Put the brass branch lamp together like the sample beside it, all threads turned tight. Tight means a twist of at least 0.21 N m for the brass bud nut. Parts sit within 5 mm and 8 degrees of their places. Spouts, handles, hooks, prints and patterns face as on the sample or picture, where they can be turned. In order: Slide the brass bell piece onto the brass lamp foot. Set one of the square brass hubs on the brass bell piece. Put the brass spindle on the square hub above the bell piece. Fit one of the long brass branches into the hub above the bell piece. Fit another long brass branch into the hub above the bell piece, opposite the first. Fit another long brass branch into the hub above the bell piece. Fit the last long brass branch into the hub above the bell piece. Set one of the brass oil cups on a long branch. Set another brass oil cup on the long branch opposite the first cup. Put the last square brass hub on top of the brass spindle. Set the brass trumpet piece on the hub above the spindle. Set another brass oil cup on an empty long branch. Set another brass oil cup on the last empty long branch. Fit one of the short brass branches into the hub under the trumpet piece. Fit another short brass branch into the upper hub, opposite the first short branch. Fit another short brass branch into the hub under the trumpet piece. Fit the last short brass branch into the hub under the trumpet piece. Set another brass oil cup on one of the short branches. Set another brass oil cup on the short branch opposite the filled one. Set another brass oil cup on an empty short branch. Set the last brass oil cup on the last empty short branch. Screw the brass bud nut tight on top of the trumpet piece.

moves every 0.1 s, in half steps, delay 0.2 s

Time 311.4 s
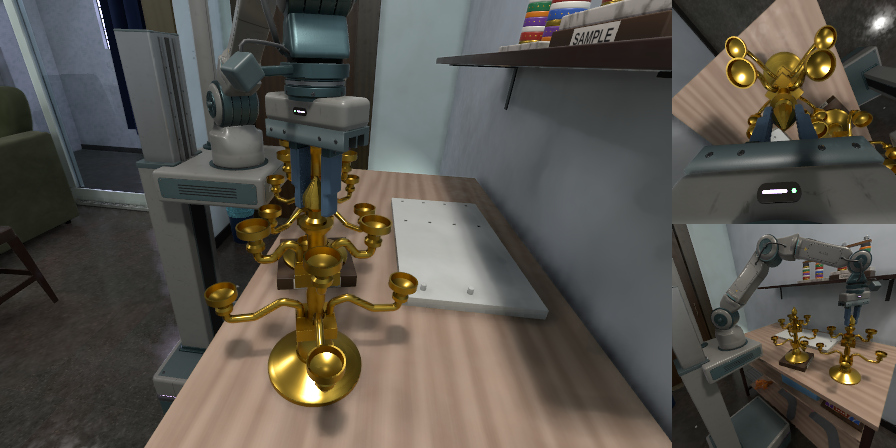C527 R498542342502600500425501566031e471463424

R501500504502540499500
R501500504502530499500
R501500504500522500500e497498499
R501500504501516502500
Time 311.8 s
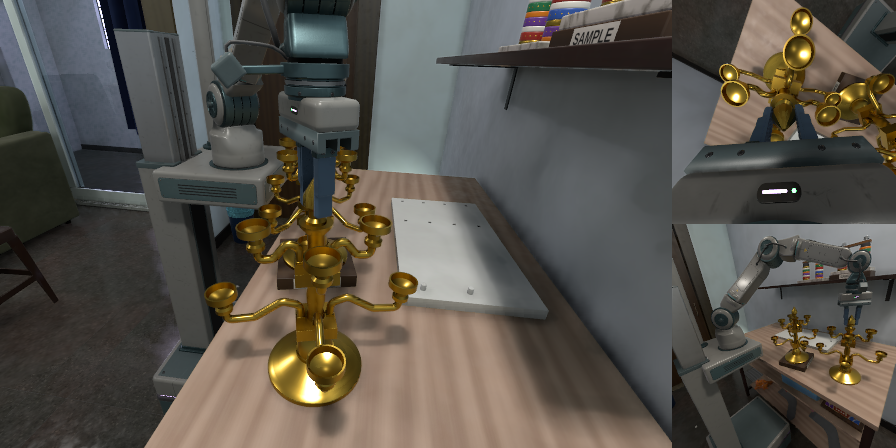C527 R498542342502600500456501590031e474464425

R501500504500512500500
hold
R502500503502504499500
hold
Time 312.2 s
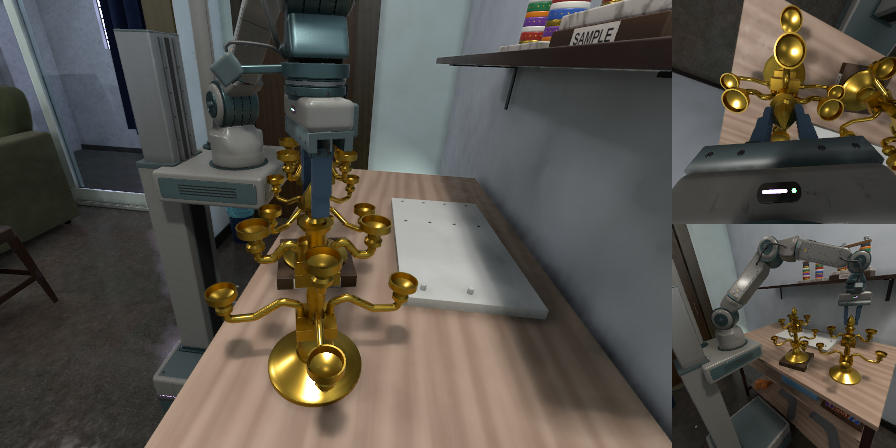C527 R498542342501600500467501595031e474464425

hold
R502500503500500500519
hold
hold
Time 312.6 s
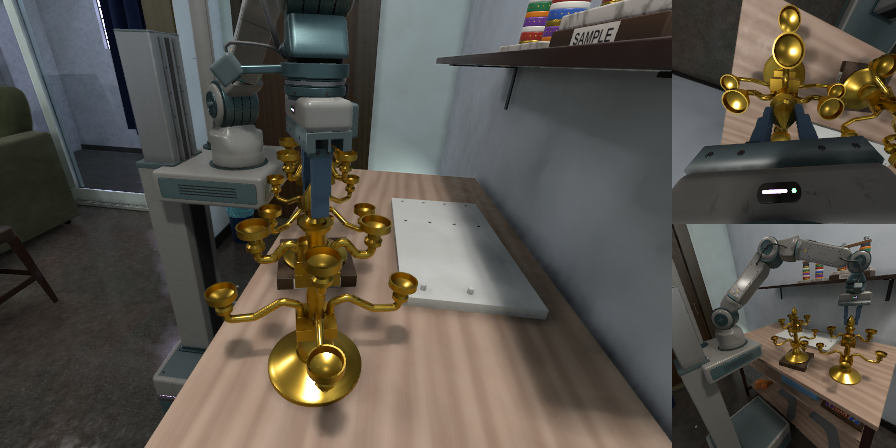C527 R498542342502600500469501595031e474464425

hold
R500498500502500499503
R498488501
R497474499500500500508
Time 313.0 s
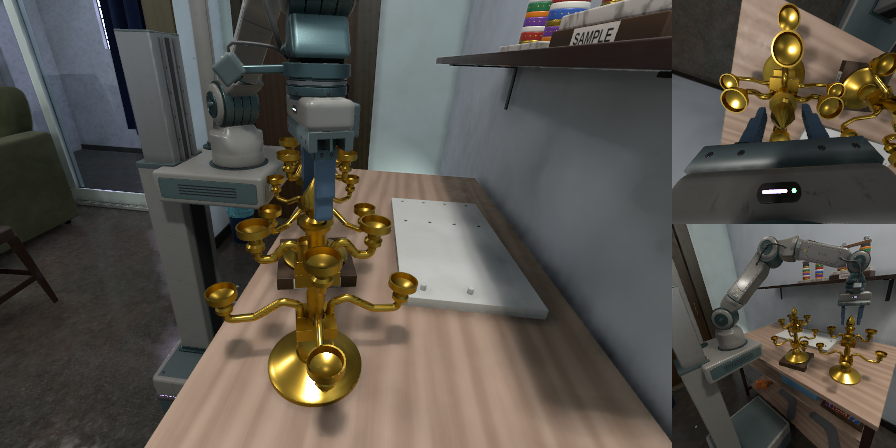C527 R498542343501600500469501595050e474464425

R497452499
R501436504500500500510
R502430513
R504434528500500500503
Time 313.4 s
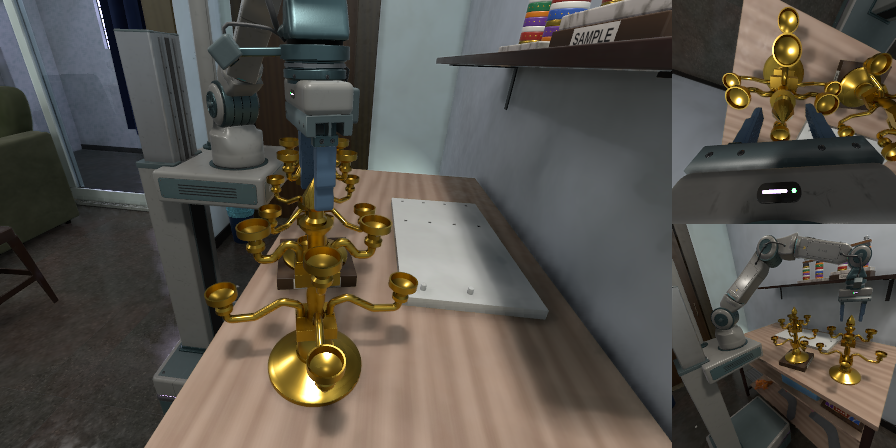C527 R498537343502600500469500595061e473463426

R506454556
R508474581501500502503
R506486599
R506490604
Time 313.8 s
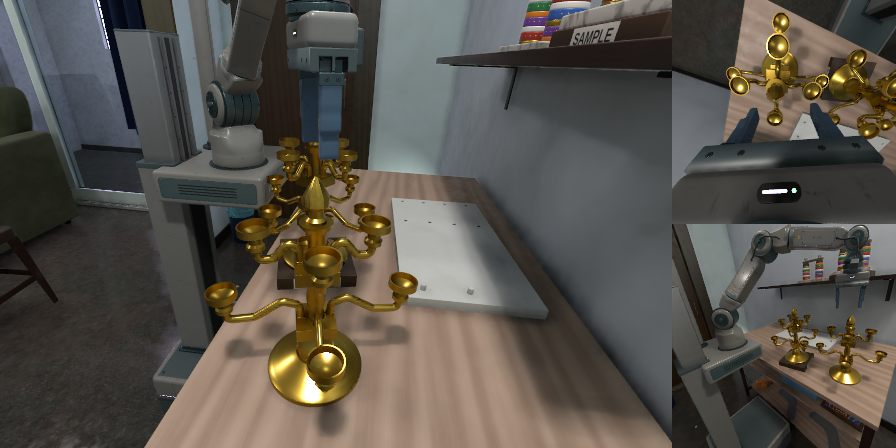C527 R498524349502600500469501595074e471456432

R508492595
R506494578500500500503
R505496552
R503498529
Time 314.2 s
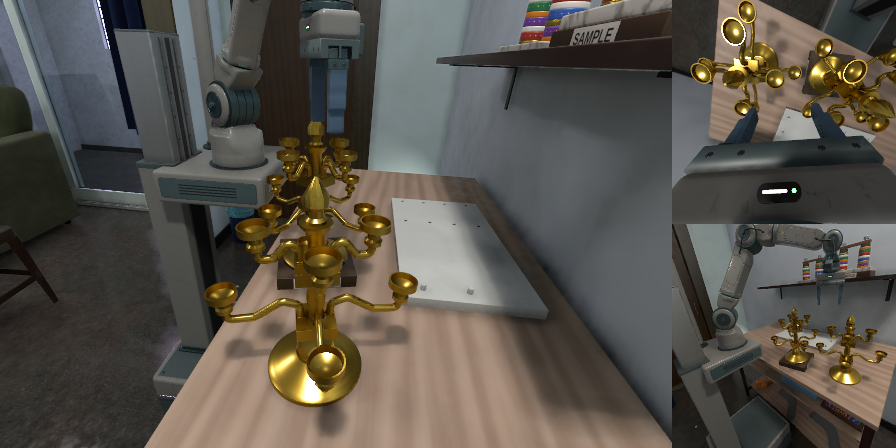C527 R500522370501600500469500595077e466446449

R501500512
R501500504
hold
hold
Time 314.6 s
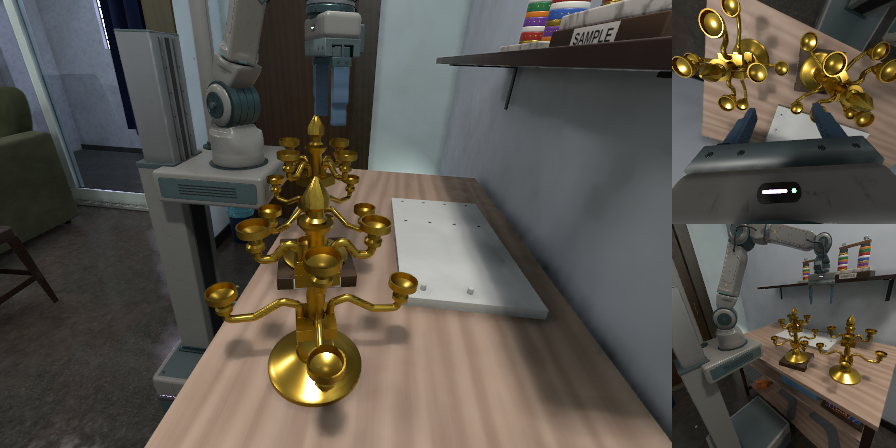C527 R500521378501600500469500595080e463443455

hold
hold
hold
hold
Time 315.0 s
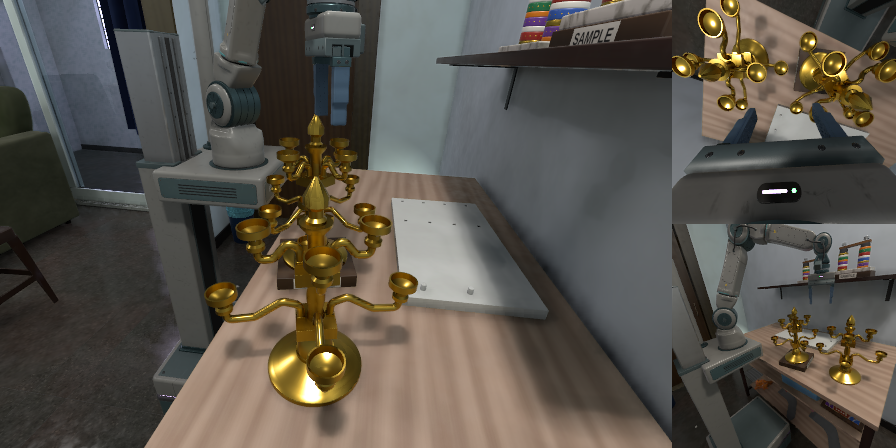C527 R500521378501600500469500595080e463443455

hold
hold
hold
hold
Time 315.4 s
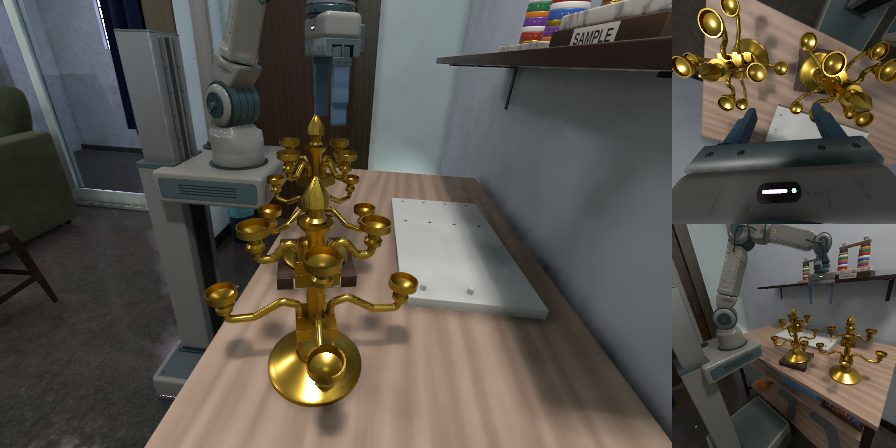C527 R500521378501600500469500595080e463443455

done
